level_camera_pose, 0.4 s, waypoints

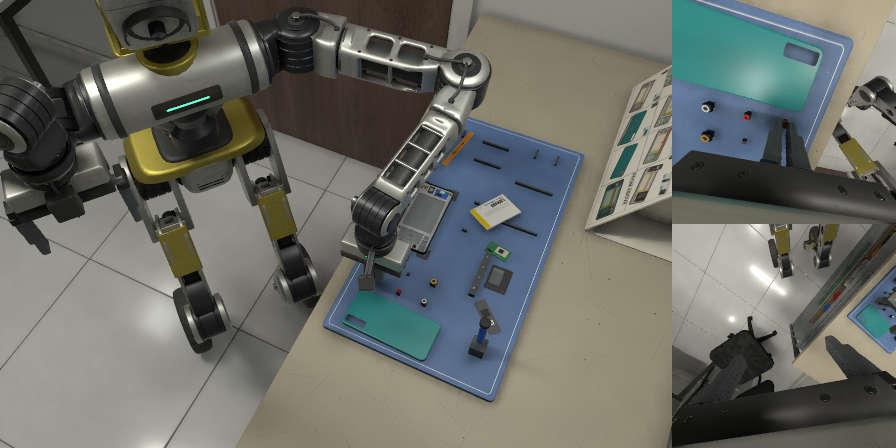R -347 677 450, 0 100 0, 92 0 40, 110. L 29 1028 560, 0 100 1, -90 0 43, 7. Base. Camera 1059, -3 83 55, 100 4 0
R413669363500600500592500540110 L507757390500600501410500543007 B500500500

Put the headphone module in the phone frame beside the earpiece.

L508755390500600501410500543005
